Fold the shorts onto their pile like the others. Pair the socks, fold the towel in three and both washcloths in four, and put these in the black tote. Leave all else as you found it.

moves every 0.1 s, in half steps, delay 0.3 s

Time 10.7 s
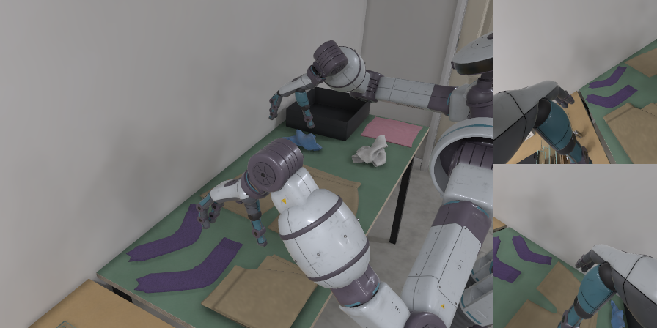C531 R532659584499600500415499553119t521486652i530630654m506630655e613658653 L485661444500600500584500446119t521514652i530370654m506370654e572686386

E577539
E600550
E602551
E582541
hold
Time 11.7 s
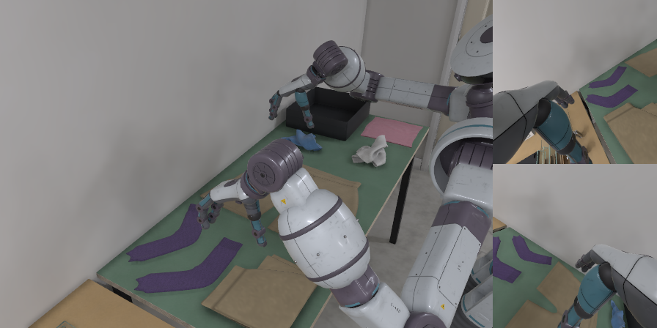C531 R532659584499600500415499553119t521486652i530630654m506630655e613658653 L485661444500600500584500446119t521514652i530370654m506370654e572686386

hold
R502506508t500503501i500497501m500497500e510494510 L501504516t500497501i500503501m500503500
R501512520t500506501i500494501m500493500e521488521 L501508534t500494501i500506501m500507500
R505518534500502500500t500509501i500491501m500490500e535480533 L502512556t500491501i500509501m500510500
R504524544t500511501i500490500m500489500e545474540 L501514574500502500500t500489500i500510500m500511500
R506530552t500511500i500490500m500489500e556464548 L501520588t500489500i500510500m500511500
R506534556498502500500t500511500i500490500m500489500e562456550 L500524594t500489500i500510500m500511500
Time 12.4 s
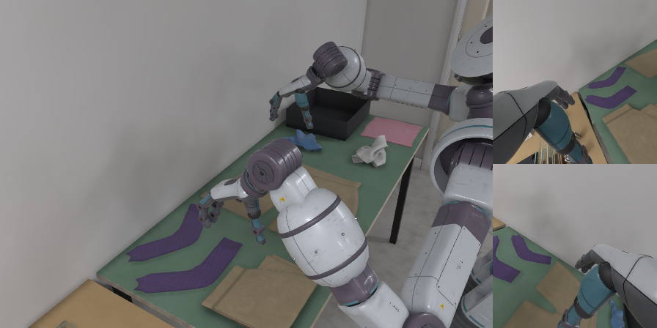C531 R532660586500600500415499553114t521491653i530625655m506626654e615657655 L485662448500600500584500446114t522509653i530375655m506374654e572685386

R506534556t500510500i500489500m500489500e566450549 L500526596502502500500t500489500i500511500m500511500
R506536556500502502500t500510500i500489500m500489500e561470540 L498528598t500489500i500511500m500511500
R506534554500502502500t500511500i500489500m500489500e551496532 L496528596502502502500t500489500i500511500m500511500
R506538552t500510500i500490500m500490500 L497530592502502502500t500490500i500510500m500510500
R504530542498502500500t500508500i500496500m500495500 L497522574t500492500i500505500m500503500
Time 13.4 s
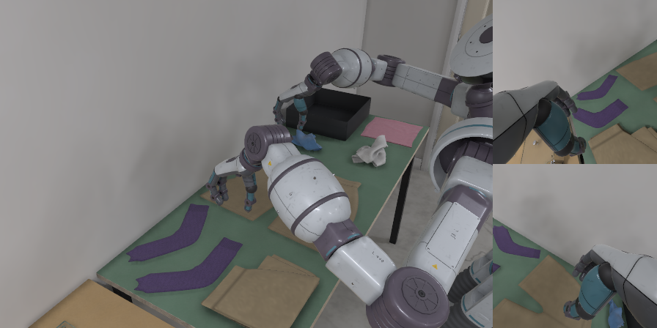C531 R535675609500600500417500556059t522518653i530597655m506597655e638649672 L484673488500600499583499444061t522483653i530402655m506401655e565658384

R501524532t500499500i500502500m500501500 L494520558t499500500i500499500e454584556
R502528540t500497500 L493522572t499504500e447582570
R504536546500502500500 L495530582e447576576
R506536552 L495532588500502500500
R506540552500502500500 L493536590
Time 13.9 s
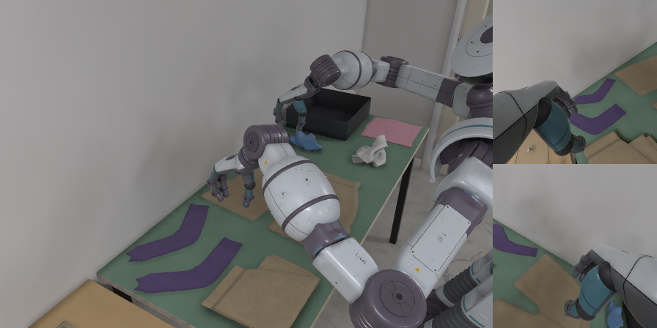C531 R535680615500600500418500557056t521520653i530596654m506596654e642651674 L483677499500600500583500444055t521480653i530405655m506403654e558666391

R506542552500502500500 L491536590498502502500
R504542550e534530509 L491538590500502502500
R504542552500502500500e534532509 L491538590
R504542552500502500500 L489540590500502500500
R504542552 L489540588
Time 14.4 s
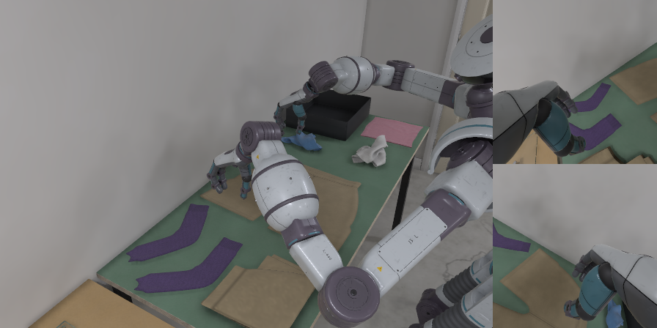C531 R536690628500600500418500558057t522520653i530597655m506597654e651656677 L481686521500600500582500443056t521480653i530404655m506403654e546682411

R504542550500502502500 L489540588500502502500
R504544550 L489540586
R504544548500502500500 L487542586500502502500
R504544550502502500500 L487542586
R504542550e526510505 L485544585502502502500
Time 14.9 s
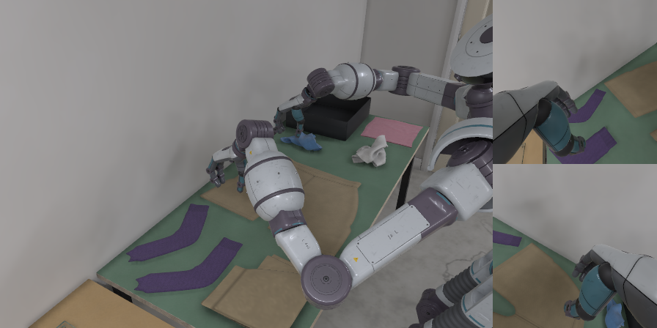C531 R537700641500600500419500559057t522520653i530597655m506597654e659663679 L479696543501600500581499441056t521480653i530404655m506403654e538692431

R504546548500502500500e526510505 L485544583502502502500
R502542548e526510505 L483542583
R504544548500504500500 L485546581500502500500
R504544548 L483546581
R502546546 L483544581502502502500
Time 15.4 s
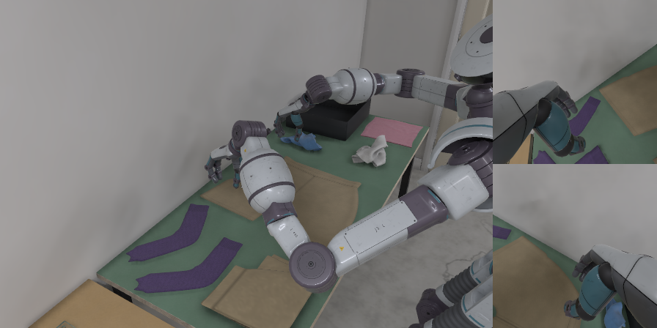C531 R538711653501600500420501560057t522520653i530597655m506597654e666667681 L475706564500600500580500440056t521480653i530404655m506403654e535699450

R502546546 L481546581
R504548546500500502500 L481548579
R504548546 L479550579
R502546548e516510501 L479550577
R502548544e512508500 L477554577
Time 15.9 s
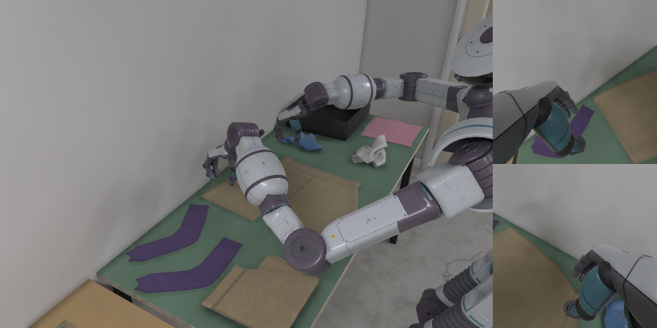C531 R538723664501600500421501561057t522520653i530597655m506597654e670671681 L471718585501600500579499439056t521480653i530404655m506403654e534703469

R502548544 L477556575
R502552542 L475558575
R500548544 L475558575
R502550544 L473560575e509494572
R502550544 L473562573
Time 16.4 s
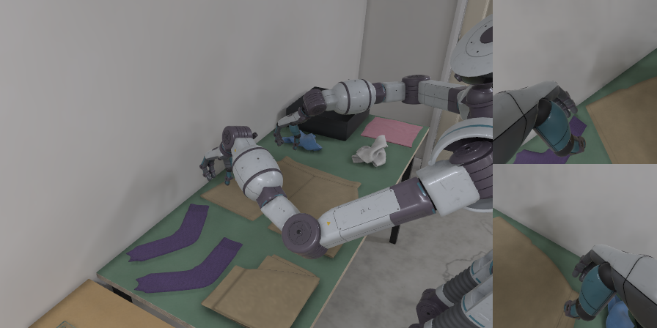C531 R539735676500600500421501561057t522520653i530597655m506597654e674674681 L466731605501600499579499439056t521480653i530404655m506403654e535705487

R503548540 L473556569
R501544534 L476554561
R501536528 L480542549
R501524522e498502498 L485532535
R502514510 L489520518
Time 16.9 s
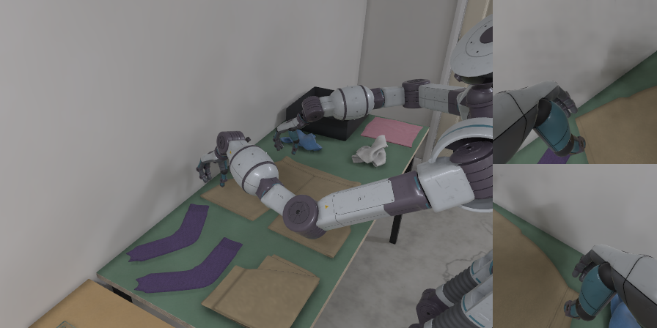C531 R539747686501600500421501561057t522520653i530597655m506597654e675678680 L459746623501600499579499439056t521480653i530404655m506403654e537703507

R500504504
hold
hold
L500498502
hold
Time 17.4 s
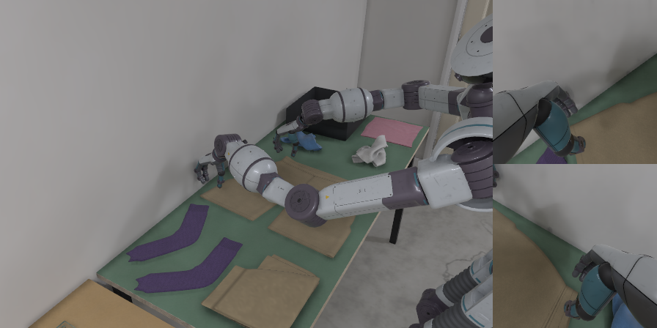C531 R539752690500600500421500561057t522520653i530597655m506597654e675679680 L457752629500600500579500439056t521480653i530404655m506403654e540700517

hold
L500500502
hold
hold
hold
R502510494 L504510498
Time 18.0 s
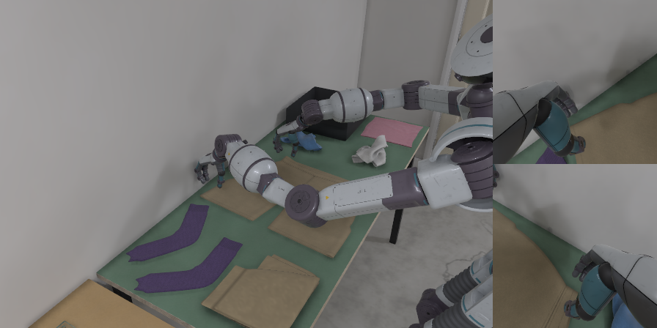C531 R539752690500600500421500561057t522520653i530597655m506597654e675679680 L457752630500600500579500439056t521480653i530404655m506403654e540701517

R504520488502500502500 L508520498
R505528486 L510528496502500502500
R504526488502500502500 L508526496
R504526488502500502500 L508528496502500502500
R505526486 L510526498502500502500
R502518492 L506516498
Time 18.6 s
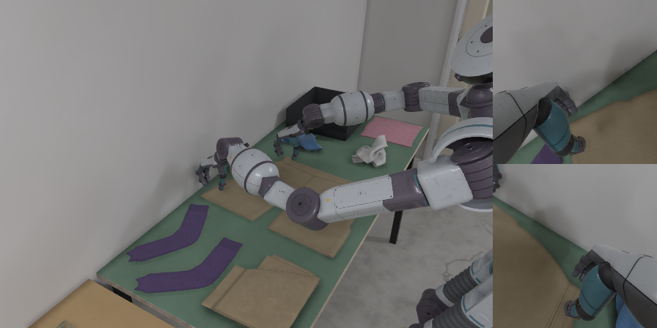C531 R540755688499600501421499561057t522520653i530597655m506597654e676681679 L458755629499600501579501439056t521480653i530404655m506403654e541703516

hold
R500500500
L500502500
hold
hold
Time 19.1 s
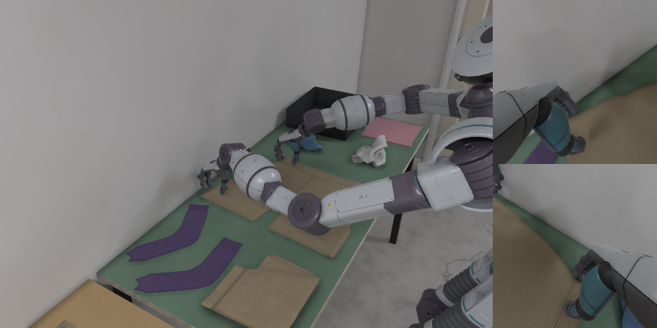C531 R540760686498600501421498561057t522520653i530597655m506597654e676684678 L459759629498600502579503439056t521480653i530404655m506403654e542706514

hold
L500500498
hold
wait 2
R500506500 L498506500
R500512500 L500512500
